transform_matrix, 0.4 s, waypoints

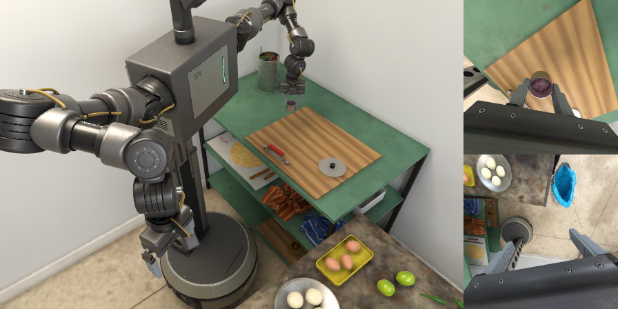R 373 -516 464, 0 0 -100, 0 -100 0, 110. L 226 497 180, 1 0 -100, 93 38 0, 43. Base. Camera 721 -780 1163, -40 60 -70, 85 52 -4
right matrix: 1.000 0.000 0.000 0.373 0.000 -1.000 0.000 -0.516 0.000 0.000 -1.000 0.464; gripper: 0.110
left matrix: -0.377 0.926 0.005 0.226 0.926 0.378 -0.002 0.497 -0.004 0.004 -1.000 0.180; gripper: 0.043
base: 0.000 0.000 0.000

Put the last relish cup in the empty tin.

right matrix: 1.000 0.000 0.001 0.372 0.000 -1.000 0.000 -0.516 0.001 0.000 -1.000 0.464
left matrix: -0.378 0.926 0.005 0.124 0.926 0.378 -0.002 0.605 -0.004 0.004 -1.000 0.225; gripper: 0.037
